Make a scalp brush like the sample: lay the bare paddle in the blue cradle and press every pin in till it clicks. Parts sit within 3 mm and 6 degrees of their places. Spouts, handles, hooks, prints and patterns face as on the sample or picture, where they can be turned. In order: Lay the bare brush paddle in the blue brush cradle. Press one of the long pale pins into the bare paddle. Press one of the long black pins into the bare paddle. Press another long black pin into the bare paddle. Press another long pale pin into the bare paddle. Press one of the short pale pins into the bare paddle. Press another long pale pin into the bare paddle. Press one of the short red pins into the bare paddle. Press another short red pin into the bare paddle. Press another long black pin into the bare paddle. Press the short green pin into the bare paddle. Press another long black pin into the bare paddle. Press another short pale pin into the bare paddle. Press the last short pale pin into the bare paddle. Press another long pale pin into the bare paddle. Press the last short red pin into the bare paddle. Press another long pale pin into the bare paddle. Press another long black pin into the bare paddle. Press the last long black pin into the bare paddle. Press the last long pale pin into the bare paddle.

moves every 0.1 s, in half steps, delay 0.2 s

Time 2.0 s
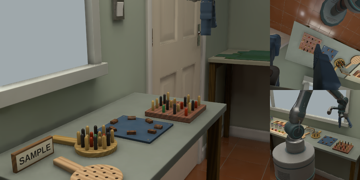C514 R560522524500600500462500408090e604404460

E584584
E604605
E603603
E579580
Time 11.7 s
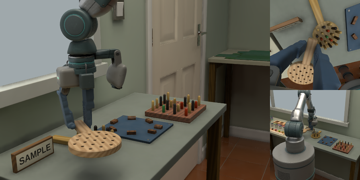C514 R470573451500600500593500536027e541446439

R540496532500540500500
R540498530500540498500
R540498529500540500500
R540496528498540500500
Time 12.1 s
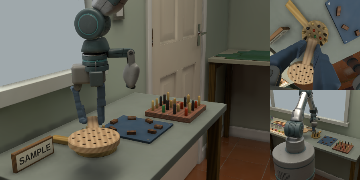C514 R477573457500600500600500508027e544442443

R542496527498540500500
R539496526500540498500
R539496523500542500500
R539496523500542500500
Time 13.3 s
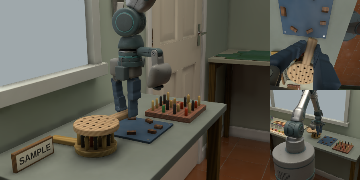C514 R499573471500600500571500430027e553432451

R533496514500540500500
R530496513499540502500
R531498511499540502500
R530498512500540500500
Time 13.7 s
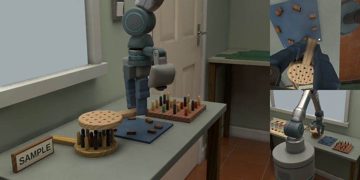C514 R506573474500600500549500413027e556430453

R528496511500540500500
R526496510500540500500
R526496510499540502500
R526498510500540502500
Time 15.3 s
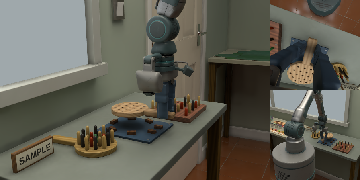C514 R521582482500600500451500413027e558432462

R502512499501500502500
hold
hold
hold
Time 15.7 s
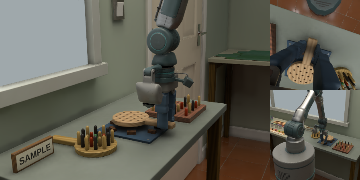C514 R521586482500600500450500413027e556435463

hold
hold
R501498497
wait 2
R499496498
hold
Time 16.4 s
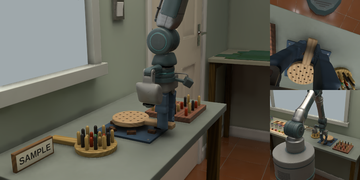C514 R521587482500600500451500413027e556435463

hold
R504506500
R506514499500502500500
R506520499
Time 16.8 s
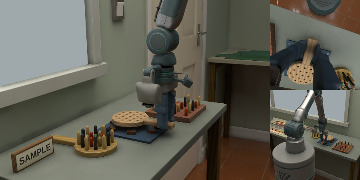C514 R521588482500600500451500413027e556436463

R503518498
hold
hold
hold
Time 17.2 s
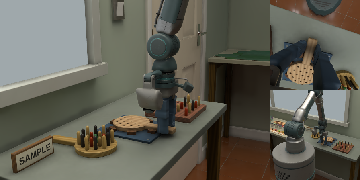C514 R521591481500600500450500414027e554438464

hold
R500498500500500500510
R500498500500500500508
R502498499
hold
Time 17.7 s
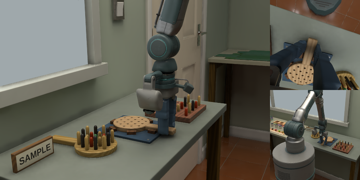C514 R521591481501600500450500413027e554439464

hold
hold
R501484497
R501460497
R501432497
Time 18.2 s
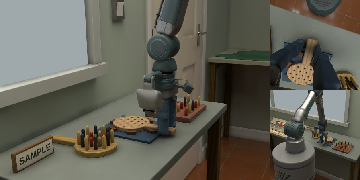C514 R521590481501600500450500413035e554438464

R503408501
R505408520500496500500
R514426552500492500500
R521458582500486500500
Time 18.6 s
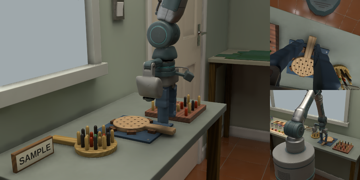C514 R521577482500600500450500413035e562427460

R525480600500484500500
R527494605500482500500
R528498606500484500500
R528498606502484499500
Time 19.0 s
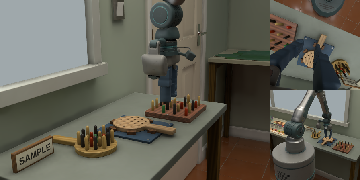C514 R526569501500600499460499408035e569426469

R527498606503482501500
R528498605502482499500
R528498604502482499500
R527496605502484499500
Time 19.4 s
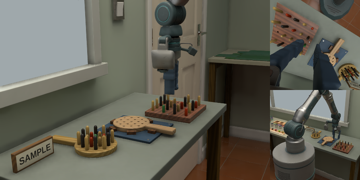C514 R530569519499600499470499405035e573430480

R527496603502484499500
R525498591502486500500
R519498572502488502500
R512498545502492502500
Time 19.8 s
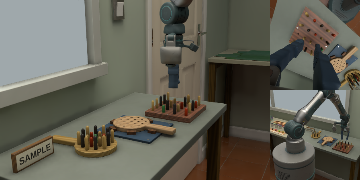C514 R536569541500600499481499402035e577437490

hold
hold
hold
R502496498
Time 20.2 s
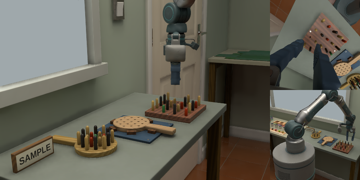C514 R538570549499600500486500401035e578439493

hold
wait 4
R483502482500498500481
R463510467500496500500
R439520450500494498500
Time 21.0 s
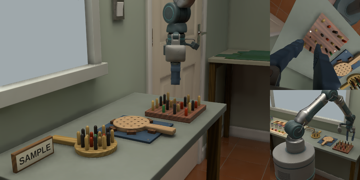C514 R538569549499600500486500401035e578439493

R426524441502494498500
R420526437502494500500
R423526438500494502500
R437520448
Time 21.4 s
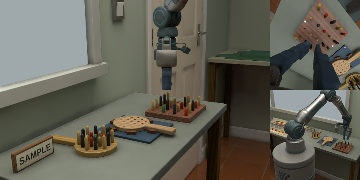C514 R525574539501600501490501401016e569442488

R453514462500496500500
R474504478
hold
hold
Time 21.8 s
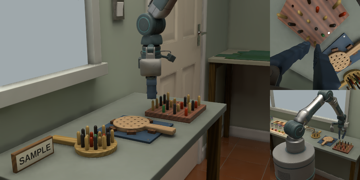C514 R513578530501600501493501400016e562446484

hold
R502498498
R502508498
R502524498498500502500
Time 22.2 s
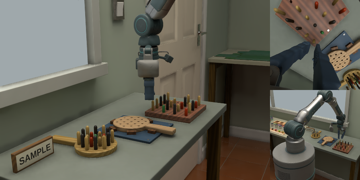C514 R513578530500600501493501400016e562446484

R502540500
R500544500
R500534500
R502518500
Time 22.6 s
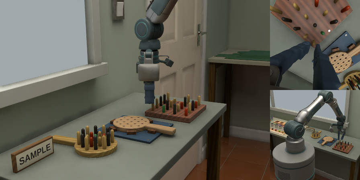C514 R513585530500600499493499400016e561451486

hold
hold
hold
R500498498500500500484
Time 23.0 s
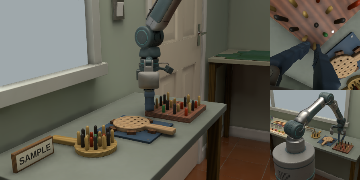C514 R513588531500600500493500400016e560453487

hold
hold
R502496498
hold
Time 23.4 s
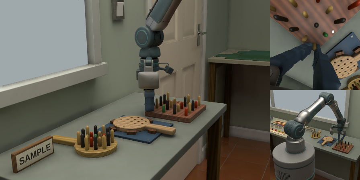C514 R513588531500600499493499400009e560453487

hold
R502480498
R502450498
R500428496
R499424490502498500500
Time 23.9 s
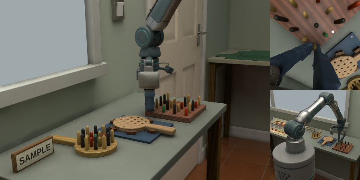C514 R513586531499600500493500400009e561450486

R494440470500496500500
R488458441500494500500
R481476415500492498500
R478488401500488498500
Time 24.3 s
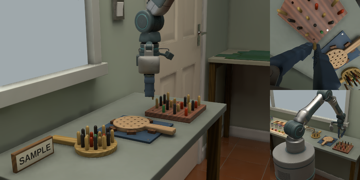C514 R512572526499600500495500400009e563441481

R477496401498488500500
R480500404498490500500
R483502420498492500500
R490508442500494500500
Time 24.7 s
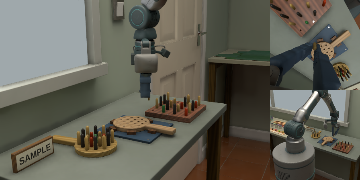C514 R508571509500600500502500400009e560436471

R496524468500496502500
R499540486
R502548496
R502544500
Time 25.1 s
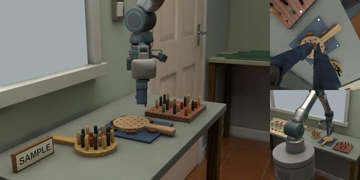C514 R505576498500600500506500400009e557437467

R504532498500500500500
hold
hold
R502496500
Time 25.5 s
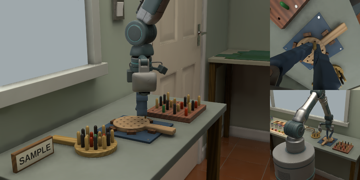C514 R505583498500600500506500400009e554442469

hold
hold
hold
R502502498
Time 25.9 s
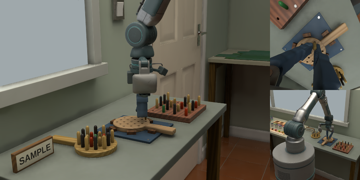C514 R505583499500600500506500400009e554442469

R502506498
R502508498
R500508498
R502510498
R502512498
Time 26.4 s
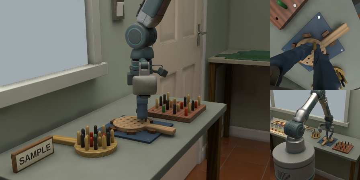C514 R505585499500600500506500400009e554443469

R502514498
R502516498
R502514498
hold
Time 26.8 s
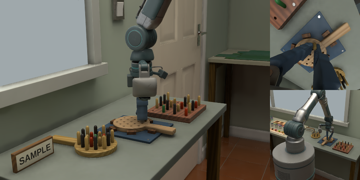C514 R505586498500600500506500400009e553445470

hold
R502502498
R502498496500500500510
R502498496500500500508
hold
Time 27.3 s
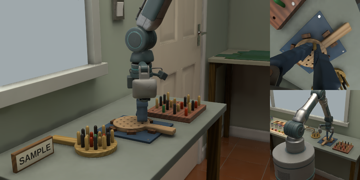C514 R505587498500600500506500400009e553444470

hold
R502492498
R500474498
R500456496
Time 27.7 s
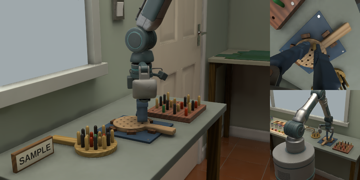C514 R505587498500600500506500400017e553444470

R504444498
R512446505500502500500
R530462524500504500500
R551480543500508500500
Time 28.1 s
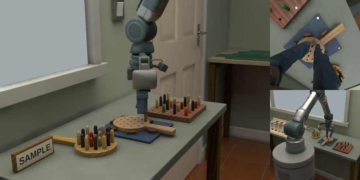C514 R506577498500600500506500400017e557438468

R569494556500510500500
R574498561500510500500
R575502561500510500500
R572504560500510500500
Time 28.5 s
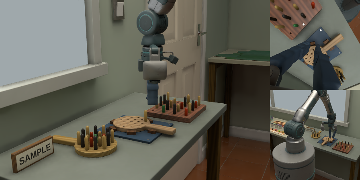C514 R518575508499600500500500400017e564434474

R561512549500510498500
R545516537
R523512517502504498500
hold
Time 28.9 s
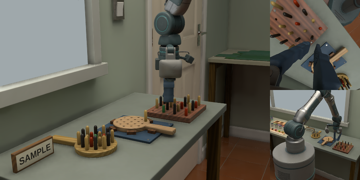C514 R530578519500600499494499400017e569435481

R502498496502500500500
hold
hold
R500514498
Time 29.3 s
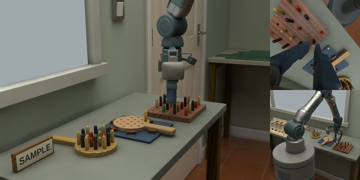C514 R531579520500600500493500400017e570435482

R500532498
R502544498
R500540500
R502526500
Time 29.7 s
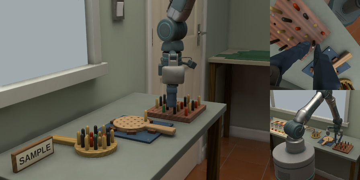C514 R531585520500600500493500400017e568439484

R502510502
R502500500
hold
R500498498500500500484
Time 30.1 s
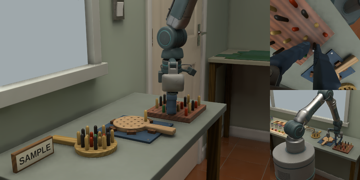C514 R531588520500600500493500400017e566442485

hold
hold
hold
R502492498
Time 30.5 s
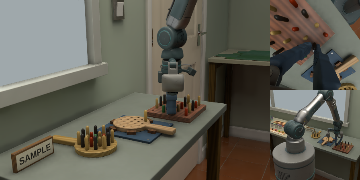C514 R531588520500600500493500400009e566442485

R502466498
R500438496
R498422494
R493430488500498500500
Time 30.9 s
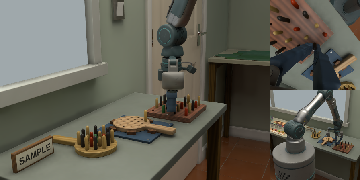C514 R531581520500600500493500400009e568438483

R474448474500496500500
R453468455500494500500
R439486439500492500500
R433494435500492500500
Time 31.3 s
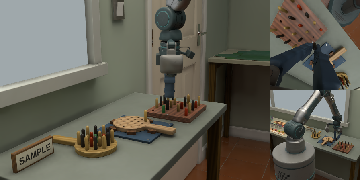C514 R526572516500600500495500400009e569431477

R432498434498492500500
R433496433498492500500
R436498436500490502500
R441498441500492502500
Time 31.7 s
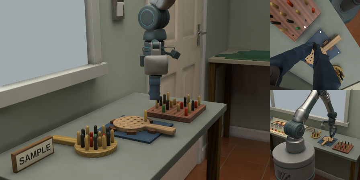C514 R512571503501600500501500400009e562433469

R455506455500494502500
R471514471498496500500
R489532485
R498546496
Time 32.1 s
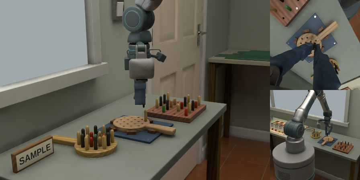C514 R503573494500600500506500400009e556435464

R504550500
R504540500
R504520500
R502506498
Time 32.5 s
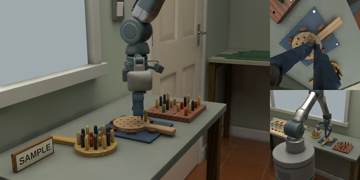C514 R502583494500600499506499400009e553442466

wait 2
R502498498
R504500498
R504502498
R502504500
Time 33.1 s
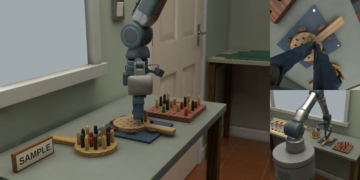C514 R502583493500600499506499400009e552442466

R502506500
R502508498
R502510498
R502514498
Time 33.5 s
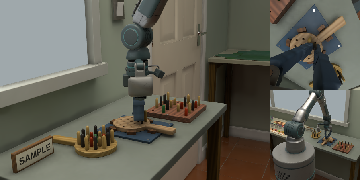C514 R503585494500600499506499400009e552443467

R502516498
R502518498500500502500
R502516498
hold
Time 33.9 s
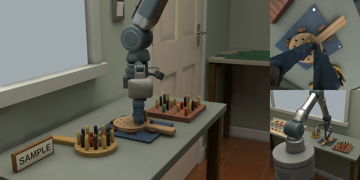C514 R503586494500600500506500400008e551444467

R502510498500500500500
hold
hold
hold
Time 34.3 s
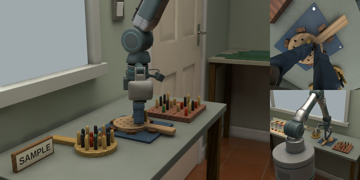C514 R503587493500600500506500400008e551445467

R502502498
R502498496500500500510
R502498496500500500508
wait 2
R500492498
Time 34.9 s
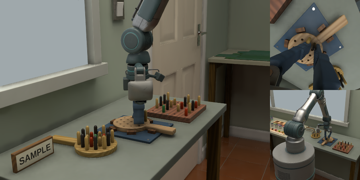C514 R503587493500600500506500400017e551445467

R500474498
R500454496
R504444500
R509446509
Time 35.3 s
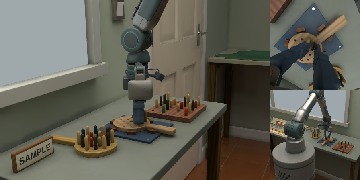C514 R502584493500600500506500400017e552442466

R522462535500506500500
R536480562500510500500
R550494581500512500500
R551496588500512500500
